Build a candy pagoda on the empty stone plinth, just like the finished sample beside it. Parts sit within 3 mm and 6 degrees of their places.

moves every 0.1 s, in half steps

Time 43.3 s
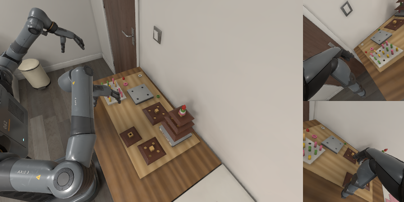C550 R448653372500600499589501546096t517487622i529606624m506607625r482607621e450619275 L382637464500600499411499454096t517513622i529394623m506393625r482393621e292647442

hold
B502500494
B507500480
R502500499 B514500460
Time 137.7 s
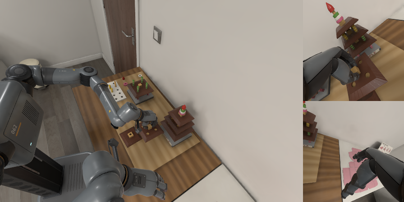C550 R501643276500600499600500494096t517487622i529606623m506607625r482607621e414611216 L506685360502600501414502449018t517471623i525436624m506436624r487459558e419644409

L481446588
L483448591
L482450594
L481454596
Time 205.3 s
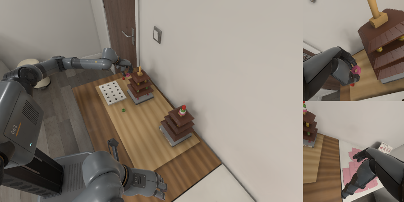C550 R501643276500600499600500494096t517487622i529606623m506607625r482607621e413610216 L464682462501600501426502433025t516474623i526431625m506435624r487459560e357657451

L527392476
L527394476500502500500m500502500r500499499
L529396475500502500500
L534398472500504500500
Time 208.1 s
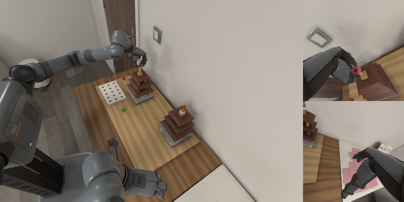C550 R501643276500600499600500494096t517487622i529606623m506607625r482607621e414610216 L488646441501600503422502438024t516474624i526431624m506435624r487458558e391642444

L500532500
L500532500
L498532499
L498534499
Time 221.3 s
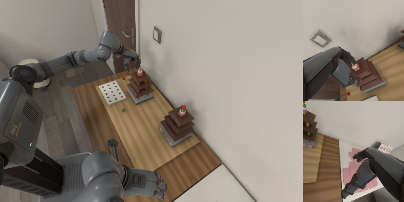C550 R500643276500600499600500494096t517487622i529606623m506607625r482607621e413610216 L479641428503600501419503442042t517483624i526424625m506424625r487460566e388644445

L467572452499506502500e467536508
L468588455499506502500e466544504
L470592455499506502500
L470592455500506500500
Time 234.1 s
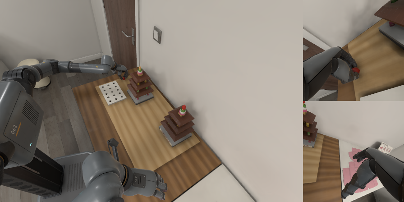C550 R501643276500600499600500494096t517487622i529606623m506607625r482607621e414610216 L452710483500600501423500436013t517468624i525436625m506441625r487460567e344662449

L501488498
L503472497t500494499m500502499r500500497
L512448487501502498500t500495499r500500497e506478510
R499500498 L524426473e517474513
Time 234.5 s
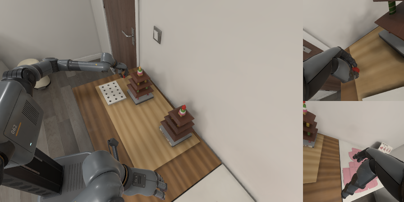C550 R501643276500600499600500494096t517487622i529606623m506607625r482607621e414610216 L453702481500600501422501437012t517467624i525436624m506440625r487460562e344660450

L529410466500502500500e526472513
L533406461
L535402460500504500500
L533406459
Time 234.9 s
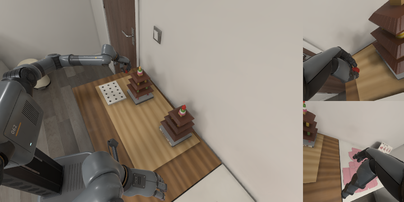C550 R501643276500600499600500494096t517487622i529606623m506607625r482607621e413610216 L461682473500600501421501438012t517467624i525436624m506440625r487460562e351654452

L533404459500504500500
R499500502 L533406461
L535406460498502499500
L538406458498502499500
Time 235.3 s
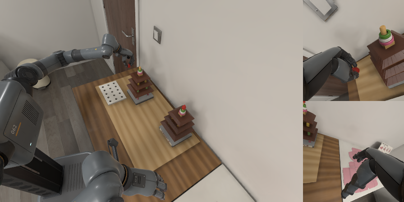C550 R500643276500600499600500494096t517487622i529606623m506607625r482607621e413610216 L468661464501600501420501440012t517467624i525436624m506440625r487460562e362648453

L538410456500504500500
L542414451
L544420449500502500500
R501500498 L544430449500502500500
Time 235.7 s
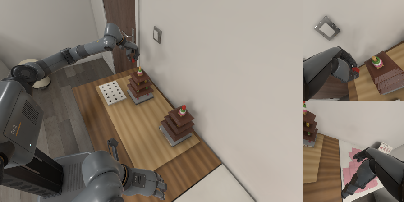C550 R500643276500600499600500494096t517487622i529606623m506607625r482607621e413610216 L478643454500600501419501441012t517467624i525436624m506440625r487460562e378642451

L538452456501502498500
L530476464501502498500
R499498502 L523494475
L521500476
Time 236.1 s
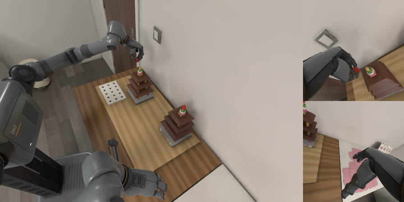C550 R501643276500600499600500494096t517487622i529606623m506607625r482607621e413610216 L484638446501600501418501442012t517467624i525436624m506440625r487460562e387638447

L524510471
L527516468500502500500
L518518480500502500500
R499500498 L508514492
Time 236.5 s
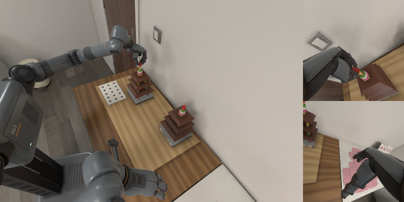C550 R501643276500600499600500494096t517487622i529606623m506607625r482607621e414610216 L489641441501600501418501443012t517467624i525436624m506440625r487460562e391639444

hold
hold
R499500502 L498500501
hold
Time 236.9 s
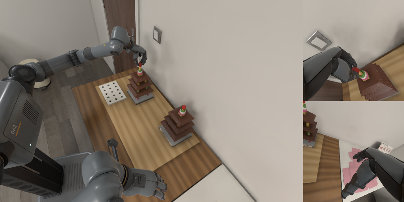C550 R500643276500600499600500494096t517487622i529606623m506607625r482607621e413610216 L489642441501600501418501443012t517467624i525436624m506440625r487460562e391640444

R500500500
L498502499
L496504499499500502500
L498506499
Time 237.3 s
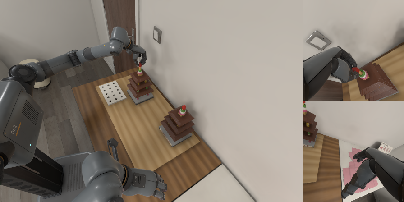C550 R500643276500600499600500494096t517487622i529606623m506607625r482607621e413610216 L488643441500600501418501443012t517467624i525436624m506440625r487460562e391640444

L501506498
L500508500502500501500
L498510499
L498514499
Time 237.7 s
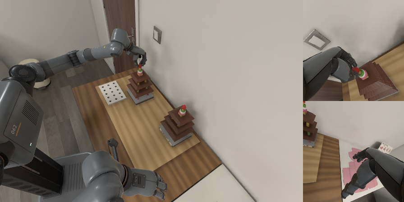C550 R500643276500600499600500494096t517487622i529606623m506607625r482607621e413610216 L488645441500600502418501443012t517467624i525436624m506440625r487460562e390641444

L500514500
L500510500
hold
hold
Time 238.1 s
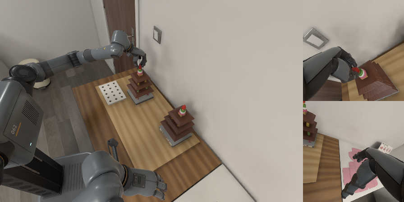C550 R500643276500600499600500494096t517487622i529606623m506607625r482607621e413610216 L488646441500600502418501443012t517467624i525436624m506440625r487460562e390642444

Lt500497499i500501500r500499500
Lt500499500m500501500r500499500
L499500502t500501500i500499500m500499500r500501500
R502500501 Lt500501500i500499500m500498500r500501500
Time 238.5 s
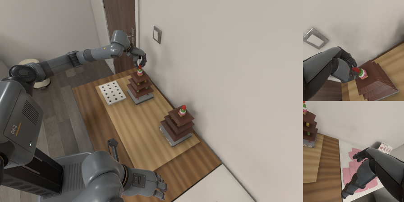C550 R500643276500600499600500494096t517487622i529606623m506607625r482607621e413610216 L488646441500600502418501443014t517468624i525435624m506440625r487460562e390642445

Lt500502500i500498500m500498500
Lt500503500i500497500m500497500
Lt500507500i501494500m500493500r500500501
Lt500511499i501489500m500488499r500500503
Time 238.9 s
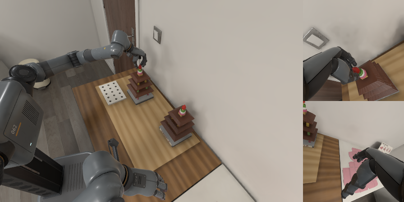C550 R501643276500600499600500494096t517487622i529606623m506607625r482607621e414610216 L488647441500600502418501443024t516473624i526430625m506434625r487460562e390642445

Lt500511499i501490500m500488499r500500504
Lt500507500i501494500
Li500499500m500497500r500500502
Li500502500
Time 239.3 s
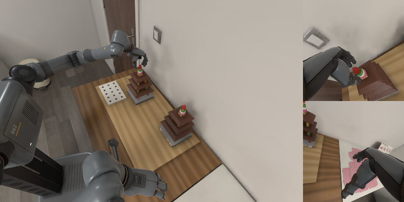C550 R501643276500600499600500494096t517487622i529606623m506607625r482607621e414610216 L488647441500600502418501443042t516482624i526423625m506424624r487460566e390642445

L500498500
L500488500
R498500499 L501472498e506478502
L495446497e510468501
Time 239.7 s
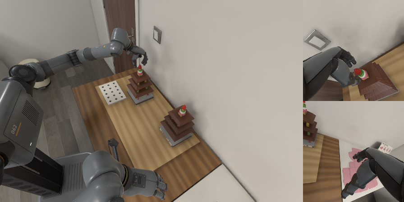C550 R501643276500600499600500494096t517487622i529606623m506607625r482607621e413610216 L488642441500600502418501443041t516482624i526424625m506424624r487460566e390640445

L487424495
L471426486
L456442480
L447468480e470486519
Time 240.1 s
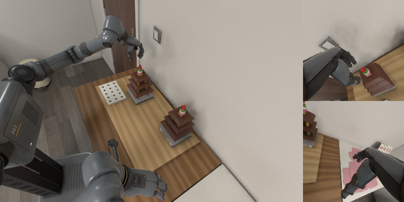C550 R501644276500600499600500494096t517487622i529606623m506607625r482607621e413610216 L481628438500600502418501443041t516482624i526424625m506424624r487460566e391634445

R499498502 L447492482e460484525
L453506484e452482527
L459512483e450480524
L452518477e440476526
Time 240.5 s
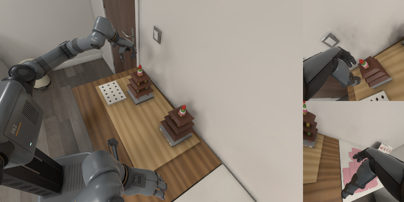C550 R501643276500600499600500494096t517487622i529606623m506607625r482607621e414610216 L471630434500600502418501443041t516482624i526424625m506424624r487460566e381631451

R499502498 L445526473e438480523
L456526480
L474522489
R502500501 L491512496
